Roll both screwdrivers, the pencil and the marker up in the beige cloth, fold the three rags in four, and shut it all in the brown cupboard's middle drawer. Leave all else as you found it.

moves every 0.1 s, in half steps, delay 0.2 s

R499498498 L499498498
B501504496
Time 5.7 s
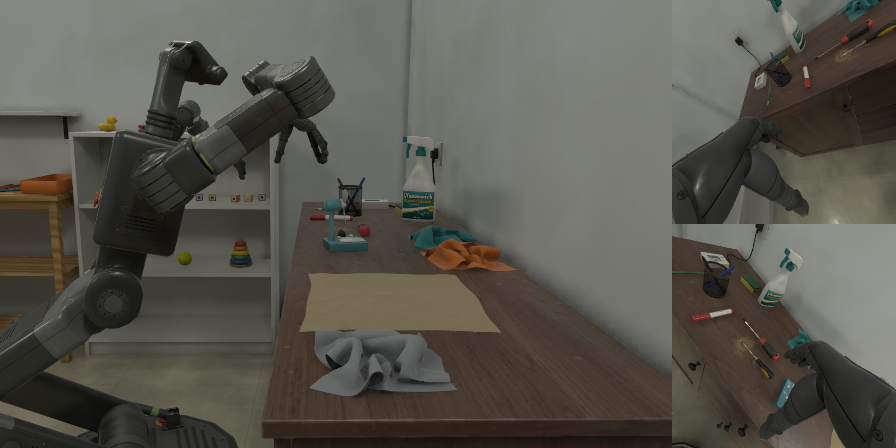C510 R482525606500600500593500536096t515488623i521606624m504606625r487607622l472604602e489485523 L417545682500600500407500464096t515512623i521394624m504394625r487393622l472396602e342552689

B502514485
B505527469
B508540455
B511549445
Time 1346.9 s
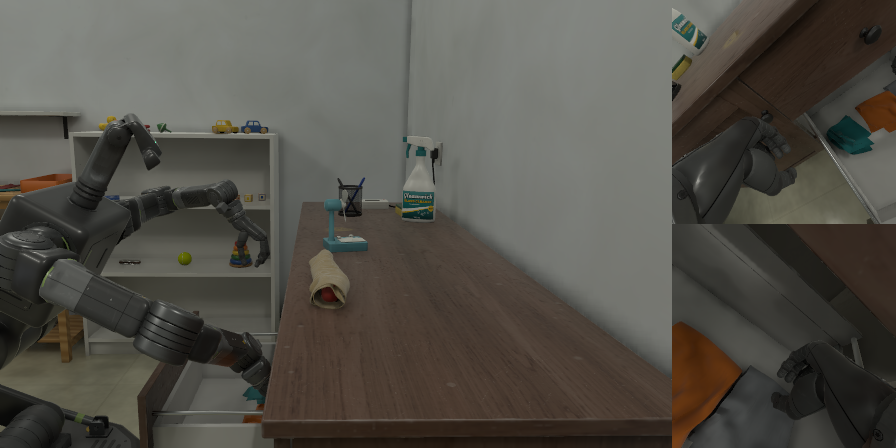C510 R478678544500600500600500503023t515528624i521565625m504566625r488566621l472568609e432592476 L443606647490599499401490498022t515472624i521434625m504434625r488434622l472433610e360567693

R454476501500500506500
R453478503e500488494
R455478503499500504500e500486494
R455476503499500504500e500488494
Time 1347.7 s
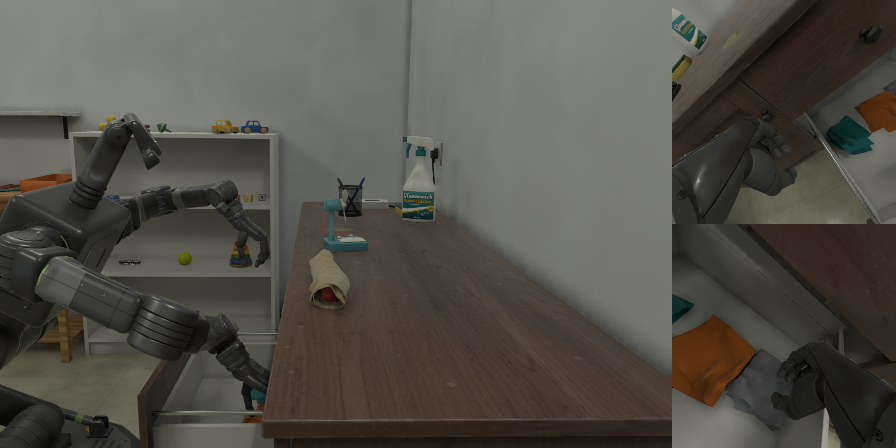C510 R461669545494600500600506503023t515528624i521565625m504566625r488566621l472568609e431588471 L443606647490599499401490498022t515472624i521434625m504434625r488434622l472433610e360567693

R473460508499500504500
R475462507499500504500
R479466506499500504500
R485474504
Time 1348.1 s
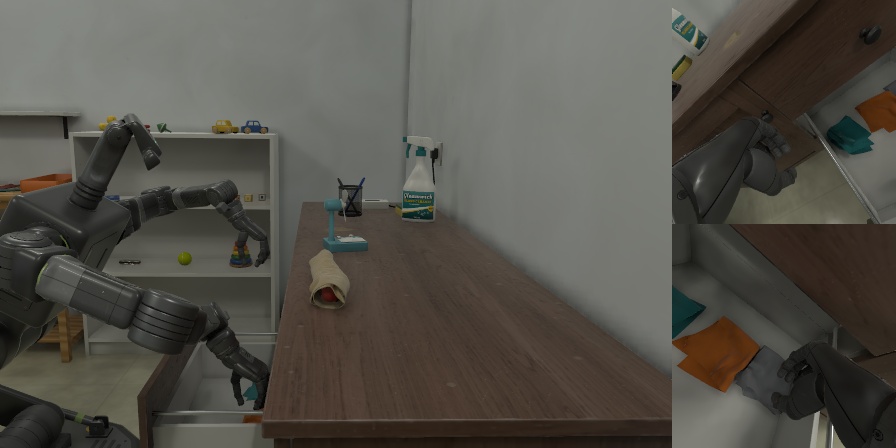C510 R455662546491600500600509503023t515528624i521565625m504566625r488566621l472568609e432585471 L443606647490599499401490498022t515472624i521434625m504434625r488434622l472433610e360567693

R490482503501500502500
R494490502
hold
hold
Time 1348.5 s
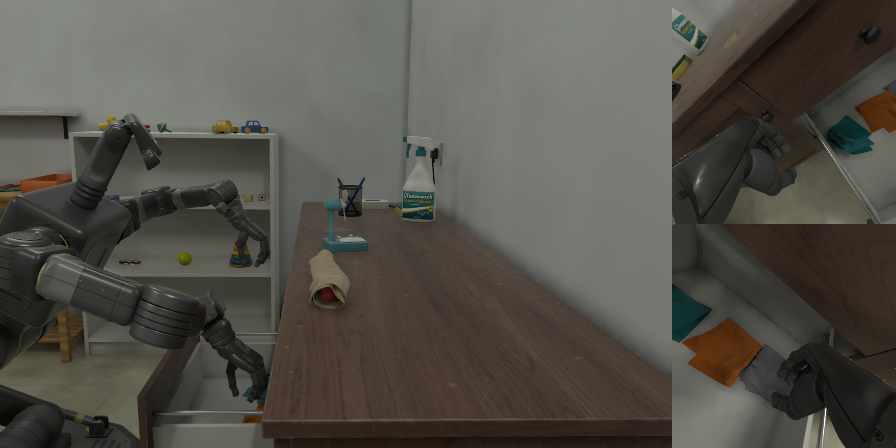C510 R453658547490599500599510503023t515528624i521565625m504566625r488566621l472568609e432584471 L443606647490599499401490498022t515472624i521434625m504434625r488434622l472433610e360567693

R499498504500498500500t500497500i500504500m500503500r500504500l500503500
R498500513500496500500t500491500i500509500m500509500r500509500l500509500
R498502530500490500500t500486500i500514500m500514500r500512500l501512500
R496504543500486500500t500483500i500517500m500517500r500517500l500517500e510502537
R495506555502482499500t500482500i500518500m500517500r500516501l500516499e513504546
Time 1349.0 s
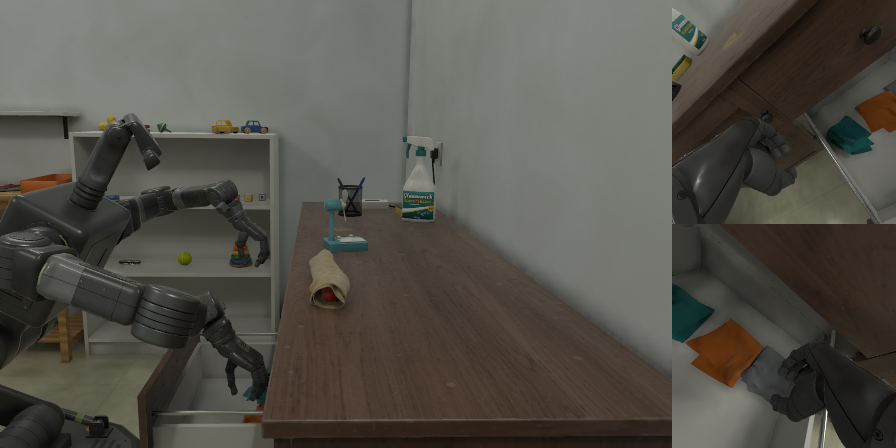C510 R453659551490599499599510507044t515517624i521576625m504577625r488576621l473578609e433584473 L443606647490599499401490498022t515472624i521434625m504434625r488434622l472433610e360567693

R495508562501480498500t500482500i500518500m500517500r500519500l500515497e513506552
R494510566501480498500m500512500l500509497e514510554
R496508568499480498500l500505498
R496506566500478500500i500501500r500502500
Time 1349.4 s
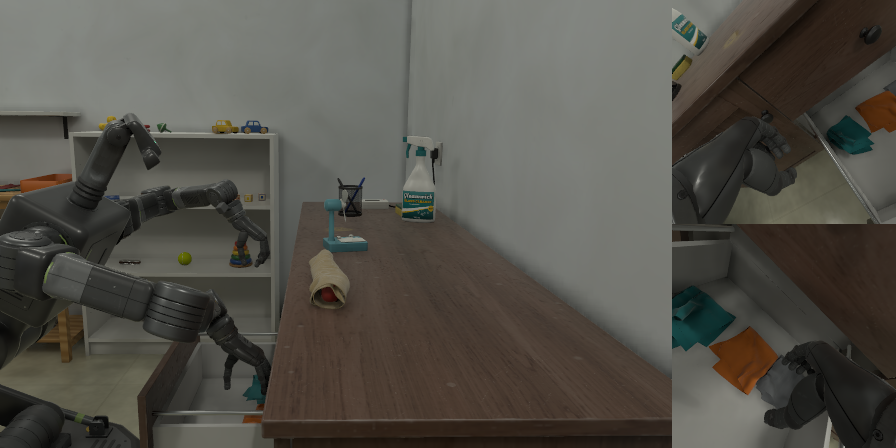C510 R452661561490600498598510518081t515499624i521596626m504595625r488595622l473595607e435585482 L443606647490599499401490498022t515472624i521434625m504434625r488434622l472433610e360567693

R494506566502478499500
R494508566502478499500
R495508568501480498500l500501500e504506557
R496508566499480498500
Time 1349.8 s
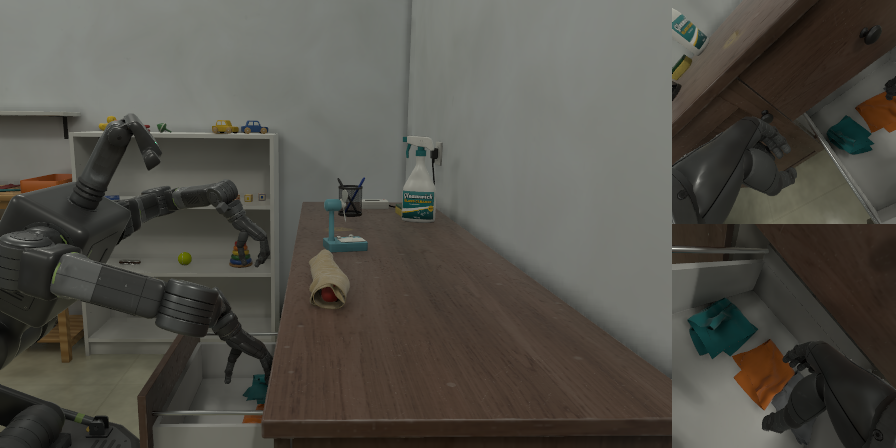C510 R451663574491600497594510532085t515497624i521597626m504597625r488598622l472597606e437587492 L443606647490599499401490498022t515472624i521434625m504434625r488434622l472433610e360567693

R496510566501480498500
R499516563502480499500
R501522562502482499500
R503526560502482499500
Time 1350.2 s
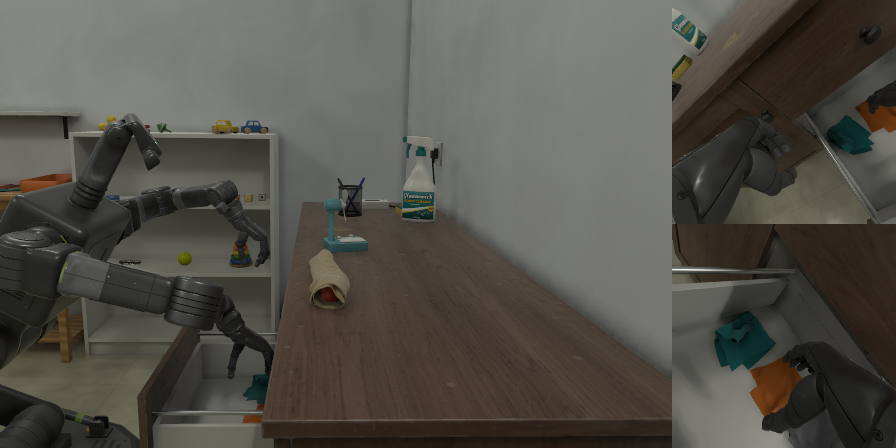C510 R451666589492600496588509546085t515497624i521597626m504597625r488598622l473596606e437589503 L443606647490599499401490498022t515472624i521434625m504434625r488434622l472433610e360567693

R503528560501484498500e482542547
R504530557501484498500e474558541
R504530557501484498500e468568540
R506530557501484498500e462566542
